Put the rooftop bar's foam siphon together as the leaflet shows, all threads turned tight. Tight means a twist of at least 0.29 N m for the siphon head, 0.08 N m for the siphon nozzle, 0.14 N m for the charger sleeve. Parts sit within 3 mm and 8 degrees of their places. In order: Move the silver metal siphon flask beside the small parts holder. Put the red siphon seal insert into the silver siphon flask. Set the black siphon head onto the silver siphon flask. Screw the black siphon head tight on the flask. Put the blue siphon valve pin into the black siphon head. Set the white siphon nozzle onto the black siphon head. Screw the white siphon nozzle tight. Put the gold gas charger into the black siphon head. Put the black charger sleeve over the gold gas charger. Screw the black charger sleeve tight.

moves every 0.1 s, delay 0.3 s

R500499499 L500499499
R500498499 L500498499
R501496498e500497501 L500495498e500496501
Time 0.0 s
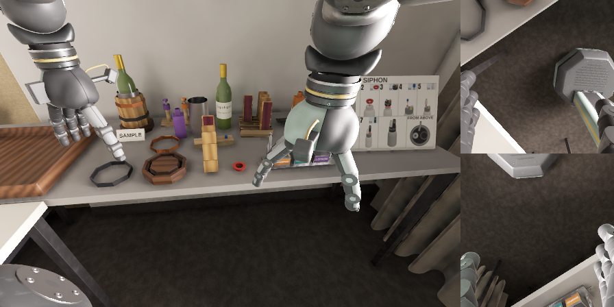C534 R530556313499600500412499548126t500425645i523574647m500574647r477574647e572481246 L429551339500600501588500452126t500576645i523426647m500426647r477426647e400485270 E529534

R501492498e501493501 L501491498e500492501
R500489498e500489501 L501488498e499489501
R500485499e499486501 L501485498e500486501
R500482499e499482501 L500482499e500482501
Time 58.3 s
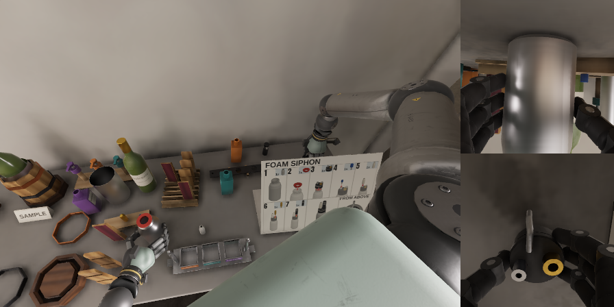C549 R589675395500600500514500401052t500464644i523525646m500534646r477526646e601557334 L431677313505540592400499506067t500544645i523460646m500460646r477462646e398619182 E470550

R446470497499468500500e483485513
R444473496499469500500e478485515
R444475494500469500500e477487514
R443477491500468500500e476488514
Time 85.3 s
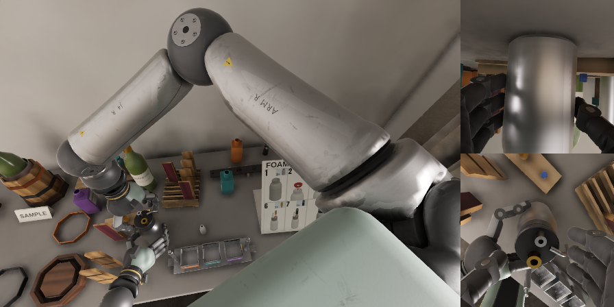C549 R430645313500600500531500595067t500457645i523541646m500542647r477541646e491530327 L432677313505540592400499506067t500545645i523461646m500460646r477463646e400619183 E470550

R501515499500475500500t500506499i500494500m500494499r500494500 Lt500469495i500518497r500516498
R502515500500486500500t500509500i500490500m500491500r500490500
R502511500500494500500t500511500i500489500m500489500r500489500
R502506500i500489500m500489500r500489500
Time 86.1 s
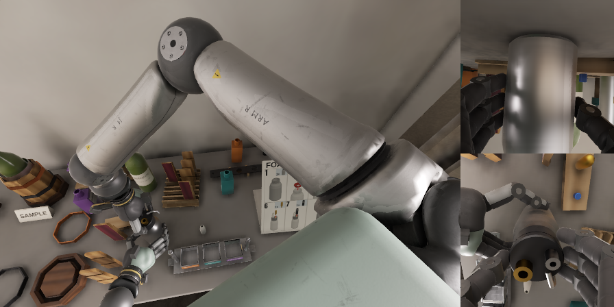C549 R430652313500600500470500595054t500462645i523528647m500535647r477528646e488532325 L432677313505540592400499506067t500545645i523461646m500460646r477463646e400619183 E470550

R502501501500502500500t500530490i500488497m500478495r500486496
R502501502500506500500t500529491r500486497
R501500502500512500500
R501501502500522501500i500490498
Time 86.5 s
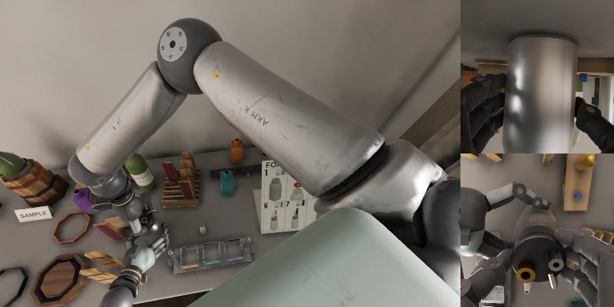C549 R430653313500600500470500596052t500466644i523527645m500536646r477529646e487532325 L432677313505540592400500506067t500545645i523461646m500460646r477463646e400619183 E470550

R502501502501533501500
R502501502501545500500
R502501501500552500500
R502501501500555500500
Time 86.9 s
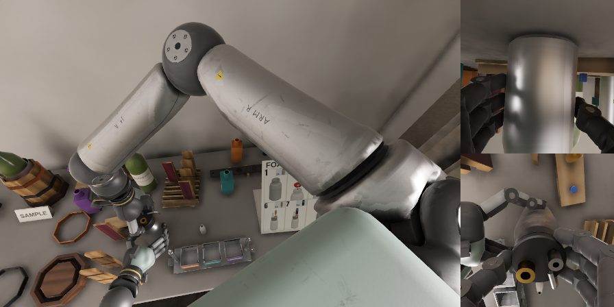C549 R430653313499600500501500600052t500466644i523527646m500536646r477528646e489534327 L432677313505540592400499506067t500545645i523461646m500460646r477463646e399619183 E470550

R502501502501555500500
R502501501501555500500
R502501501501554500500
R503501501501555501500
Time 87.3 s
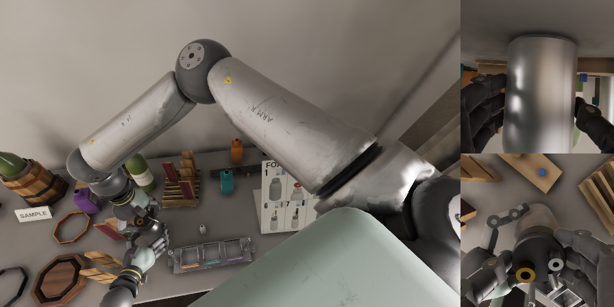C549 R430653314500600500572500569052t500466644i523527646m500536646r477528646e492542331 L432677313505540592400499506067t500545645i523461646m500460646r477463646e400619183 E470550

R503501501501556501500
R503501501500555500500
R503501500500555500500e502508501
R502501500501554501500e500502500
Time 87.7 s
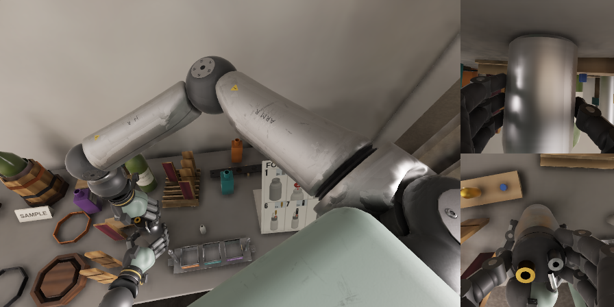C549 R430653314500600500600500495052t500466644i523527646m500536646r477528646e494550333 L432677313505540592400499506067t500545645i523461646m500460646r477463646e400619183 E470550

R502502499501554501500e499502500
R502502499500556501500e499501500
R502502499500556500500e498504500
R501503499501555500500e498503498
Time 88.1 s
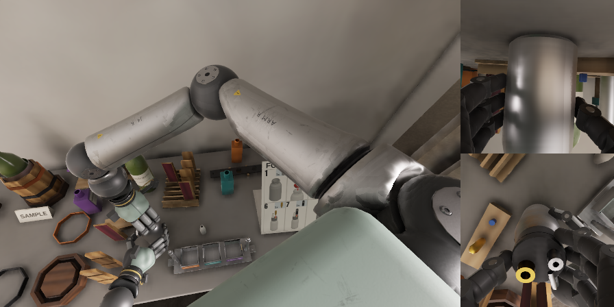C549 R430653314500600500566500424052t500466644i523527646m500536646r477528646e495552333 L432677313505539592400499506067t500545645i523461646m500461646r477463646e400619183 E470550

R501502498501551501500e499504500
R501503499501543501500e498498499
R501503500500535500500
R501502499500526500500
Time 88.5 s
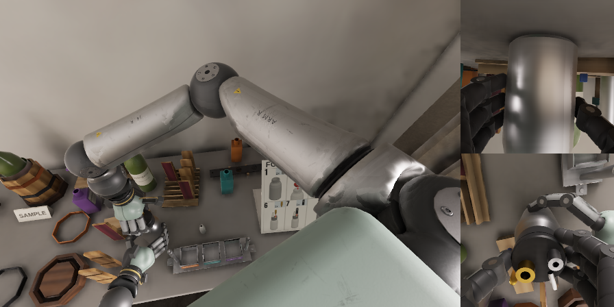C549 R430653314500600500492500400052t500466644i523527646m500536646r477528646e495552334 L432677313505539592400499506067t500545645i523461646m500461646r477463646e399619183 E470550

R501502499501519500500
R500502500501513500500
R500502500500509500500
hold
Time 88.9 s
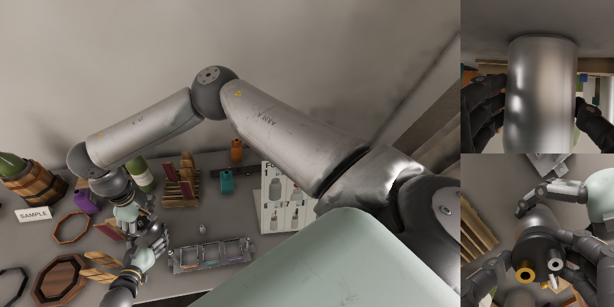C549 R430653314500600500453500412052t500466644i523526646m500536646r477528646e495553334 L432677313506539592400500506067t500545645i523461646m500461646r477463646e399619183 E470550

hold
R501499500500500500500
hold
hold
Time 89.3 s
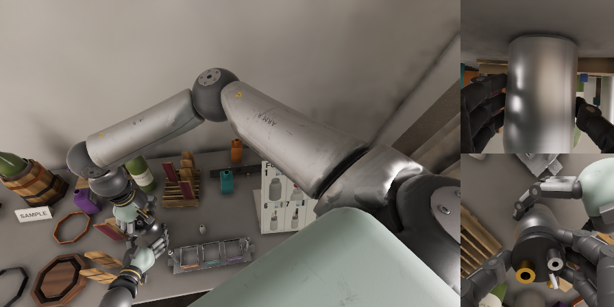C549 R430653314500600499448499415052t500466644i523526646m500536646r477528646e495554334 L432677313506540592400499507067t500546645i523462646m500461646r477463646e399619183 E470550

hold
R501499499500500500500
hold
R501499500
hold
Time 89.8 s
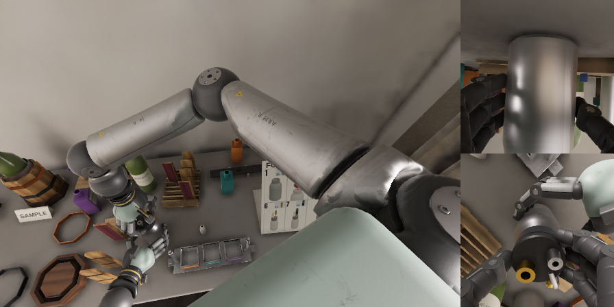C549 R430653313500600499449499414052t500466644i523526646m500536646r477528646e495553334 L432677313506540592400499507067t500545645i523462646m500461646r477463646e399619183 E470550

hold
Rt500516497i500494499m500487499r500492499
Rt500502500i500499500m500499500r500499500
Rt500499500i500501500m500501500r500501500
hold
Rt500500499i500501500m500501500r500501500
Rt500500499i500501500r500501500
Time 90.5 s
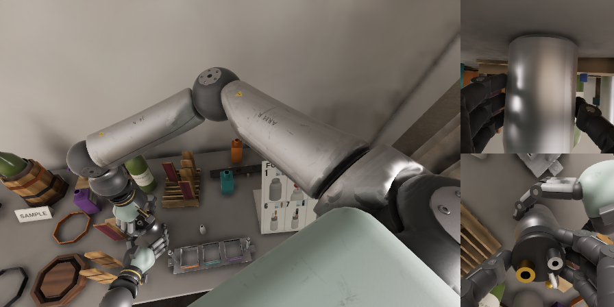C549 R430653313500600499450499414055t500464645i523527646m500537647r477530646e495553334 L432677313506540592400499506067t500545645i523462646m500461646r477463646e399619183 E470550

Rt500496500i500505500m500504500r500504500
Rt500492500i500514500m500507500r500510500
Rt500491501i500515500r500510500
Rt500495500i500509500m500503500
Rt500499500
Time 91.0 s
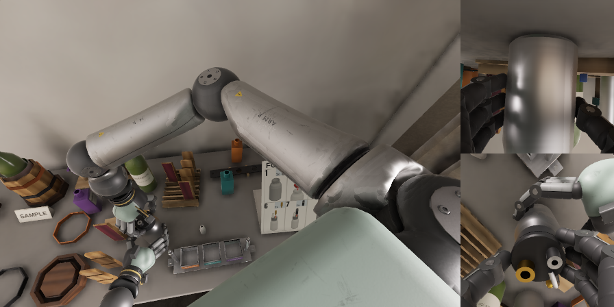C549 R430653313500600499449499414059t500462644i523531646m500539647r477532646e495553334 L432677313505540592400499506067t500545645i523462646m500461646r477463646e400619182 E470550

Rt500501500m500498500
R502496499501501500500
R501488499501502501500m500498500e499485500
R500479500e500477500
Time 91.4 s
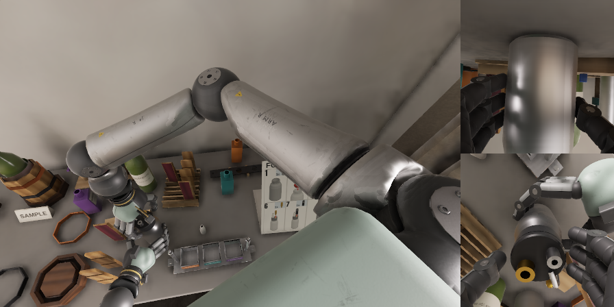C549 R430653313500600499449499414069t500456644i523542646m500544647r477541646e495553334 L432677313505540592400499506067t500545645i523462646m500461646r477463646e400619182 E470550

R501472500e500472499
R502471499e500470497
R502477499
R502485499
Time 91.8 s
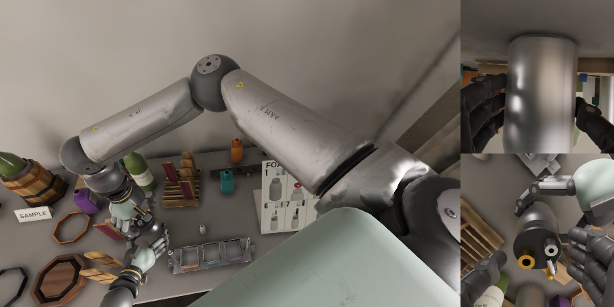C549 R430645313499600500448499415067t500457645i523542646m500542647r477541646e495545334 L432677313505540592400499506067t500545645i523462646m500461646r477463646e400619182 E470550

hold
hold
hold
hold
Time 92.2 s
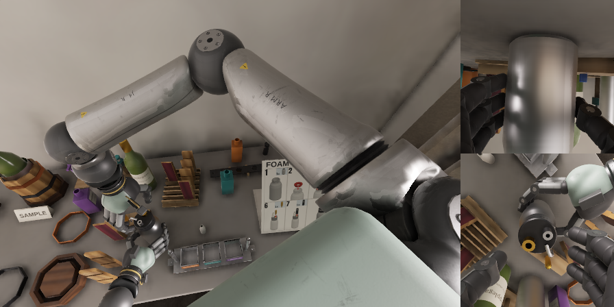C549 R430638313499600500448499415067t500457645i523542646m500542647r477541646e496538334 L432676313505540592400499506067t500545645i523462646m500461646r477463646e400619182 E470550

L502499500
L505499501 B501502502
L510499503500501500500 B502505505
R501499500 L514499505 B503508507
L517499505500502499500 B504510508
L519499506500502500500 B504512510
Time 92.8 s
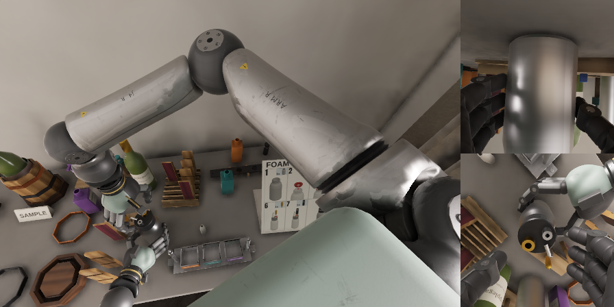C549 R430638313499600500448499415067t500457645i523542646m500542647r477541646e495538333 L433676313505540592400499506067t500545645i523462646m500461646r477463646e400620183 E470550

L521499507501502500500 B504513511
L522499507501503500500 B505513512
L522499506500503500500 B505513512
L522499506500502500500 B505513512
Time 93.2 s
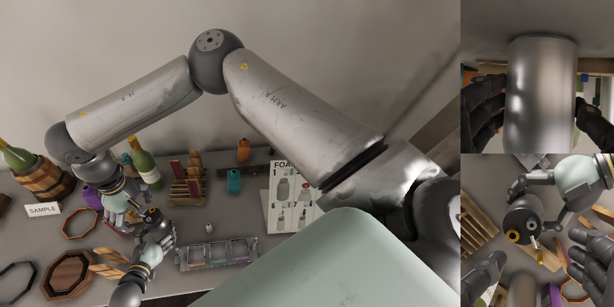C549 R430638313500600500448499415067t500457645i523542646m500542647r477541646e495538333 L441676316508540592400499509067t500545645i523462646m500461646r477463646e403623185 E470550

L520499505500502500500 B505512510
L517499504 B504510509
L514499504500501500500 B503508507
L510499502500501500500 B502505505
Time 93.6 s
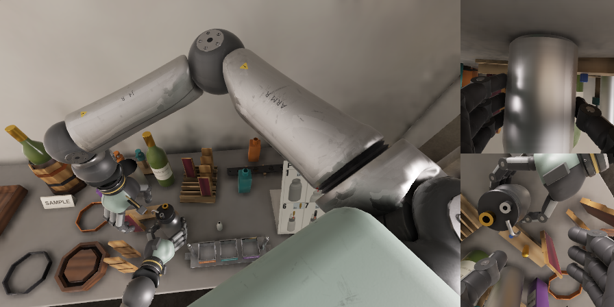C549 R430638313500600500448499415067t500457645i523542646m500542647r477541646e495538333 L450676319511539591401499512067t500545645i523462646m500461646r477463646e408626189 E470550

L506499501 B501503502
L503499500
hold
hold
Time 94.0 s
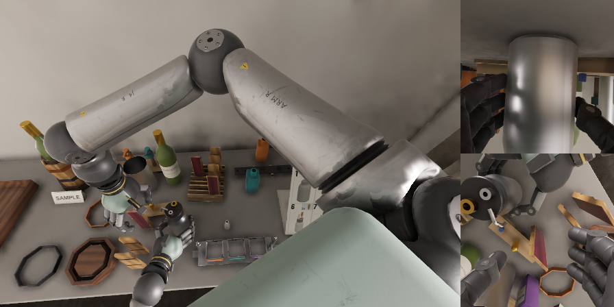C549 R430638313500600500448500415067t500457645i523542646m500542647r477541646e496538334 L455676321513539591401499514067t500545645i523462646m500461646r477463646e411627191 E470550

hold
R501499500500498500500r500499500
R503498505500488500500t500504500i500496500m500496500r500496500
R504497512500476500500t500508500i500493500m500493500r500493500
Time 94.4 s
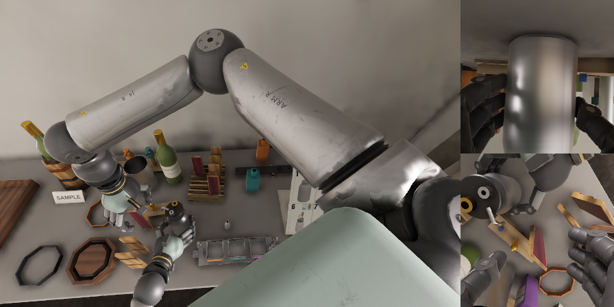C549 R430638313500600500448499415067t500457645i523542646m500542647r477541646e496538333 L455676321513539591401499514067t500545645i523462646m500461646r477463646e410627191 E470550

R506497518500464500500t500511500i500489500m500490500r500490500
R507497522500455500500t500512500i500488500m500488500r500488500
R508499525500450500500t500512500i500488500m500488500r500488500e506483500
R508502525499448500500t500512500i500489500m500488500r500489500e503484498
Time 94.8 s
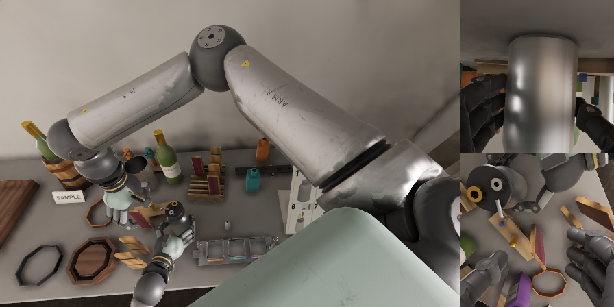C549 R431637317500600500471500404059t500461645i523538646m500538647r477537646e498535334 L455676321513539591401499514067t500545645i523462646m500461646r477463646e410627191 E470550

R507505524499448500500t500506499i500497500m500497499r500498500 Lt500468494m500517498
R507509522500449500500t500500501m500499500r500500501
R507515519500447500500t500501500i500498500m500498500r500498500
R505518516500447500500t500503500i500498500m500498500r500498500e499512503
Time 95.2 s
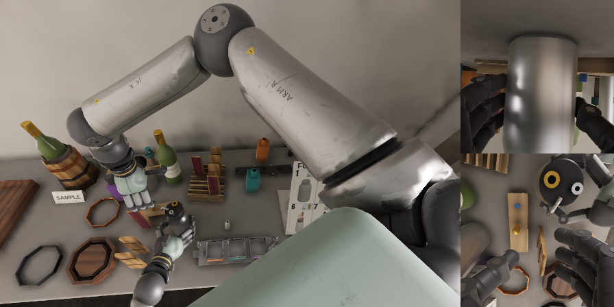C549 R434638328500600499544499410033t500474645i523524646m500524647r477523646e500528334 L455676321512540591401499514067t500545645i523462646m500461646r477463646e410627191 E470550

R504521512500447500500t500515495i500492498m500493498r500492498e501522507
R504524509500448500500t500502500i500499500m500498500r500498500e500525506
R503525506500448500500t500504499i500498500m500497500r500497500e501527506
R502525503500448500500t500496502i500501501m500501501r500502501e499528504
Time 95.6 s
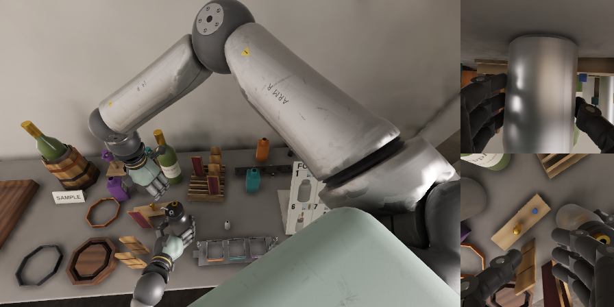C549 R436645336500600499595500469029t500476645i523523646m500523646r477523646e499532335 L455677321513539591401499514067t500545645i523462646m500461646r477463646e410627191 E470550

R502524501500450500500e497523501
R502523500500455501500t500497501e497520499
R501521499500466501500e498520499
R501518499500480500500e496517499
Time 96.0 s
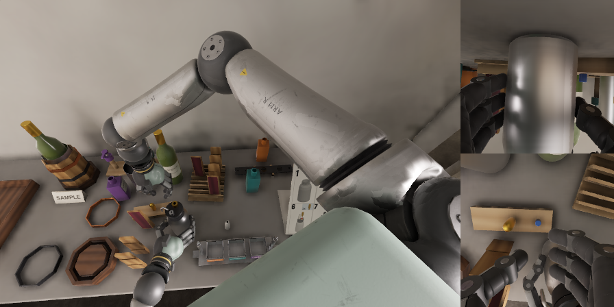C549 R436656339500600500589500545023t500480644i523521646m500520646r477520646e499543336 L455676320512540591401499514067t500545645i523462646m500461646r477463646e410627190 E470550

R501510499500491500500
hold
hold
hold
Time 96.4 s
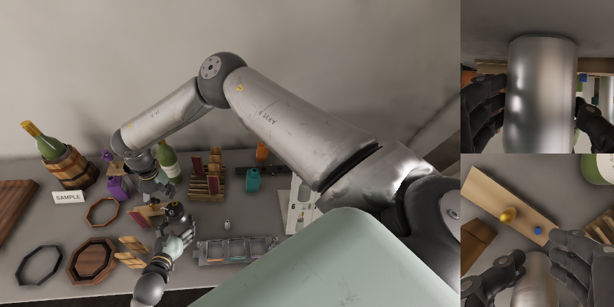C549 R437665339500600500562500578025t500478645i523521646m500521646r477521647e498549336 L455676321513540591401499514067t500545645i523462646m500461646r477463646e410627190 E470550

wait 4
R500499499
hold
hold
hold
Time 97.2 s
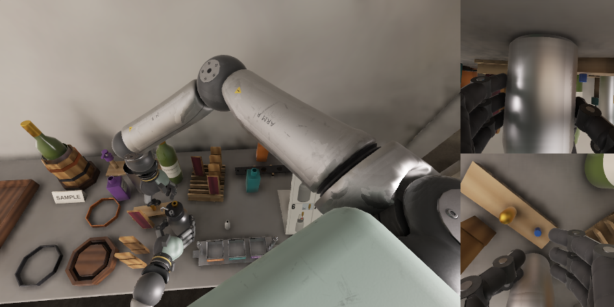C549 R436665339500600500561500579025t500478645i523521646m500521646r477521647e498549336 L455676321513539591401499514067t500545645i523462646m500461646r477463646e410627190 E470550

R502506499
R502514499t500505499i500498500m500498500r500497500e499518500
R502521500t500501500i500499500m500499500r500499500e499525499
R502525500t500503500i500499500r500498500e498523496
R502526499t500509497i500495498m500495498r500495498e495521494
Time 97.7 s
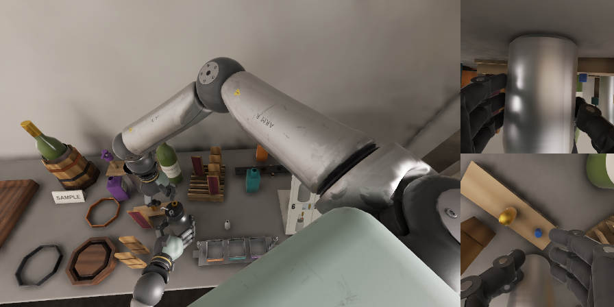C549 R436668339500600500561500579025t500478645i523521646m500521646r477521647e498552336 L455676321512539591401499514067t500545645i523462646m500461646r477463646e410627191 E470550

R502522500t500501500i500499500m500499500r500499500e496520495
R501516500t500498501e497515495
R501510499r500502501
R501505499
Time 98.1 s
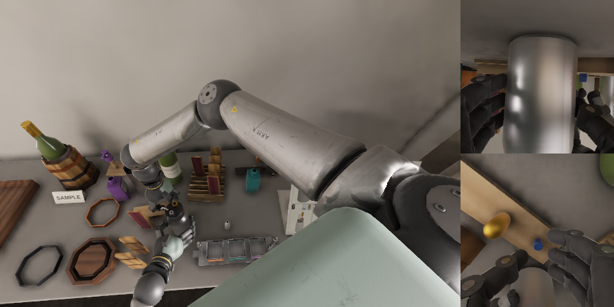C549 R437680339500600500561500579016t500484643i523518645m500518645r477517646e497562334 L455676321513539591401499514067t500545645i523462646m500461646r477463646e410627191 E470550

R501503499
hold
hold
hold
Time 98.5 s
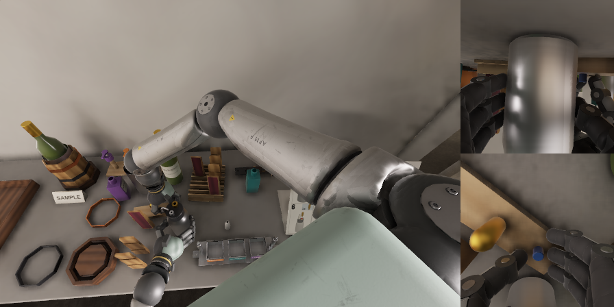C549 R437683339500600500561500579021t500480645i523519646m500519646r477519647e496564333 L455677321513539591401499514067t500545645i523462646m500461646r477463646e410627191 E470550

R501498501t500502500i500499500m500499500r500498500
Rt500505500i500496500m500496500r500495500
hold
R502499500t500505500i500496500m500496500r500495500
Ri500496500m500496500
Rt500503499i500499500m500499500
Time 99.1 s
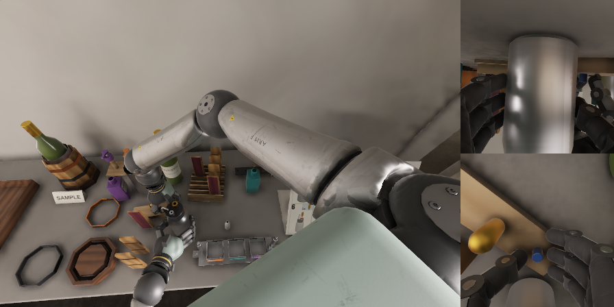C549 R437683339500600500561500579017t500482645i523517646m500517646r477516647e496564333 L455677321513539591401499514067t500545645i523462646m500461646r477463646e410627191 E470550

Rt500501500
hold
Rt500504499i500498500m500498500r500498500
Rr500498499
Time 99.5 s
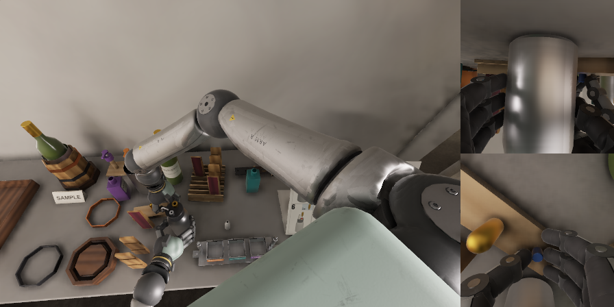C549 R437683339500600500561500579011t500485645i523514646m500514646r477512647e496564333 L455677321513539591401499514067t500545645i523462646m500461646r477463646e410627191 E470550

Rm500497499
hold
Rm500496499r500499500
hold
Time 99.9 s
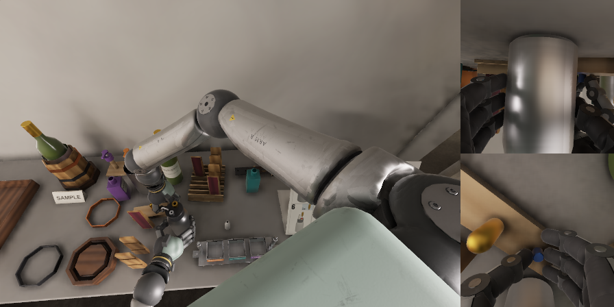C549 R437683339500600500561500579009t500487645i523513646m500514647r477511646e496564333 L455677321513539591401499514067t500545645i523462646m500461646r477463646e410627191 E470550

Ri500499500
R501497499
R501488499500504500500
R501477500500508500500m500497499
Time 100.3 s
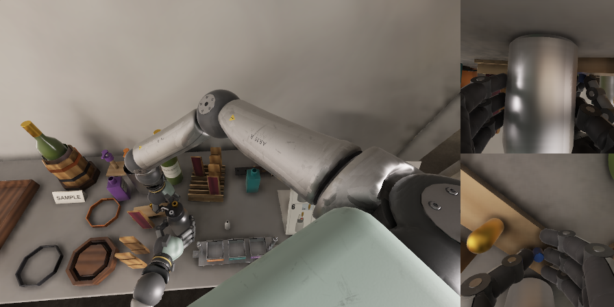C549 R437683339500600500561500579009t500487645i523512646m500514647r477510646e496564333 L455677321513539591401499514067t500545645i523462646m500461646r477463646e410627191 E470550

R501465499500512500500t500502500
R502456498500515500500t500501500i500501500
R503450497500517500500r500501500
R505448494500519500500m500498499
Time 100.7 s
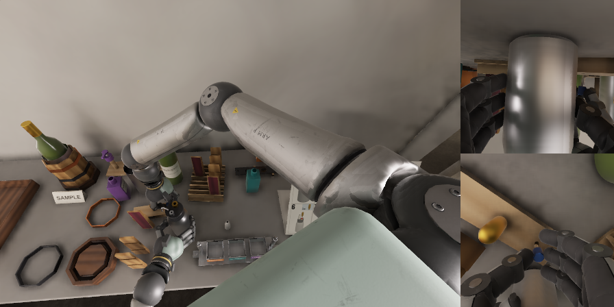C549 R437674339500600500570500572009t500487645i523511646m500514647r477510646e499558336 L455677321513539591401499514067t500545645i523462646m500461646r477463646e410627190 E470550

R508448489500519500500
R512451484500519500500t500500499
R518458476500519500500
R523468468500518500500e516475505
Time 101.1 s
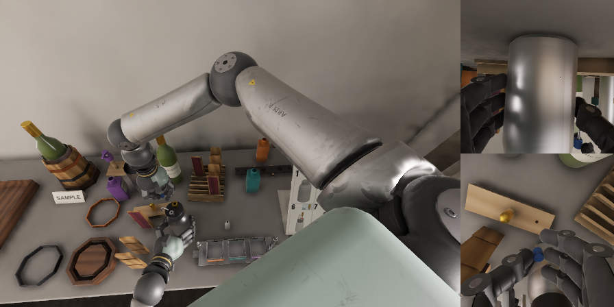C549 R439652337499600500587500550009t500487645i523512646m500514647r477510646e505546341 L455677321513539591401499514067t500545645i523462646m500461646r477463646e410627190 E470550

R525479465499517499500t500503499i500499500m500497499r500499500e511479502
R523487467499515499500t500504499e510489503
R516496477499510500500e505500502
R509501488500505500500m500496499r500499500e501504501
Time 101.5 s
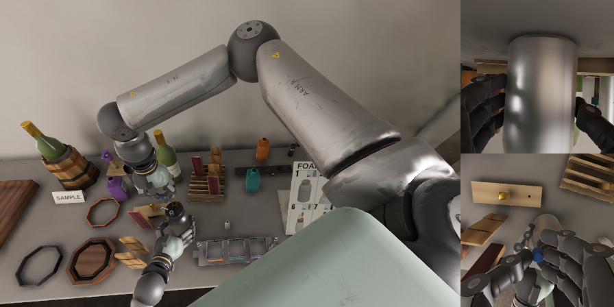C549 R447637324499600500597501524010t500486644i523512646m500514647r477510646e513535343 L455676321512539591401499514067t500545645i523462646m500461646r477463646e410627191 E470550

R505503494
R502502496
R502501497
Rt500502500m500497499
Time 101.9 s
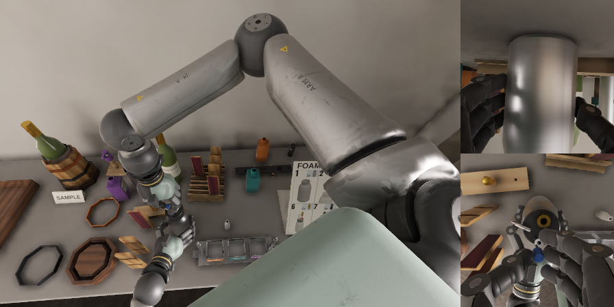C549 R452636318499600500599500515009t500487644i523511646m500514647r477509646e514536344 L455676321513540591401499514067t500545645i523462646m500461646r477463646e410627191 E470550

Rt500501500r500501500
R501499499500501500500
Rt500501500i500501500
hold
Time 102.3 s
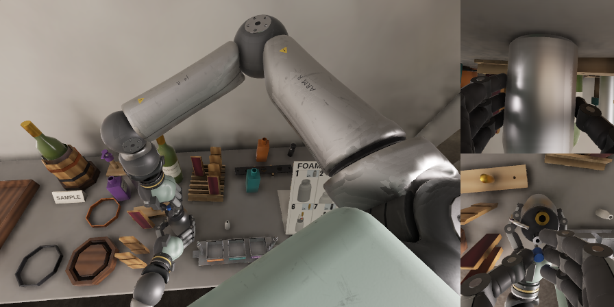C549 R452637317500600500599500515009t500487645i523511646m500514647r477509646e514536344 L455676321512539591401499514067t500545645i523462646m500461646r477463646e410627191 E470550

Rm500498499
R500501500500500497500t500501499e492497496
R499502501500500495500e486492492
R498502501501500494500m500498500e483493490
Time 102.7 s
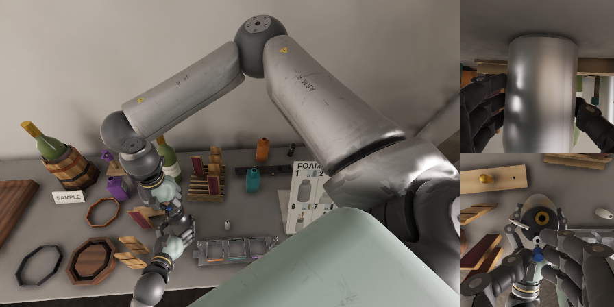C549 R452637317500600500599500514009t500487645i523512646m500514647r477510646e514536344 L455676321513539591401499514067t500545645i523462646m500461646r477463646e410627191 E470550

R499502501501499495500e484494490
R500503500501495497500t500503499i500499500m500497499r500499500
R501502499501489499500t500504499m500496499
R501501499500479500500
